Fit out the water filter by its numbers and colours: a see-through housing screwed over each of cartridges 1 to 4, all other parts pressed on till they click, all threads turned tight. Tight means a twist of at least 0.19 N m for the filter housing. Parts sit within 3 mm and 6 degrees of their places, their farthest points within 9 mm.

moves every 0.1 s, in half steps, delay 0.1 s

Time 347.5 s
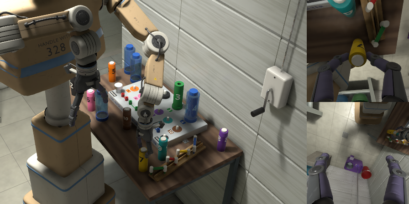C538 R459719515500600500560500580126t500426646i500574647e409644496 L502830585500600500549500413032t500525645i500476645e509723626

Lt500475490i500536484
hold
L498502506
L498488508
L499468510500498500500
L500444523500484500500
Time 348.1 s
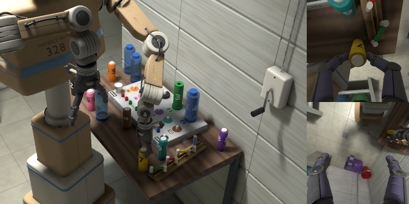C538 R459720515500600500560500580126t500426646i500574647e409644496 L502829585500600500548500413032t500524645i500476645e510723626

L501430542500470500500
L502434569500462500500
L504448590500460500500e544476582
L505470605502460501500
L504484609502460501500
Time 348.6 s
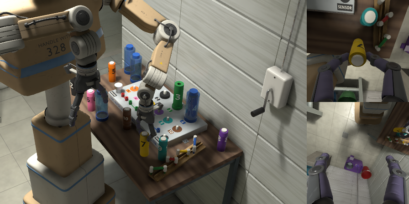C538 R459719515500600500560500580126t500426646i500574647e409644496 L503815598500600499568499427031t500524645i500476645e521717641

L503492611502460501500
L505492609502460501500
L504494607500462500500
L504494609500460500500
L502494608500460500500
